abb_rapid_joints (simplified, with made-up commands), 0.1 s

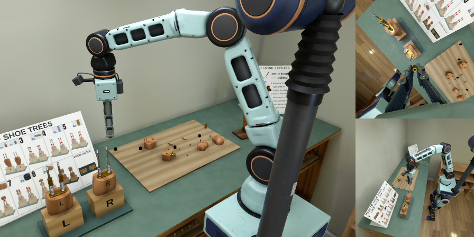R joints -14 23 23 86 -9 73 -30, 469 259 331, 0 0 -100, 93 -38 0, 12. Torso joints 438. Base. Camera -309 594 811, 69 -55 -47, -61 -79 3
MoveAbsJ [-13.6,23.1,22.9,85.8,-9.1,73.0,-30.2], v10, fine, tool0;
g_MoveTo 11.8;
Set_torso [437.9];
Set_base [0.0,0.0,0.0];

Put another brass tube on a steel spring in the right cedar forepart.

MoveAbsJ [-18.0,26.1,23.4,79.8,-10.2,76.1,-26.0], v300, fine, tool0;
g_MoveTo 0.3;
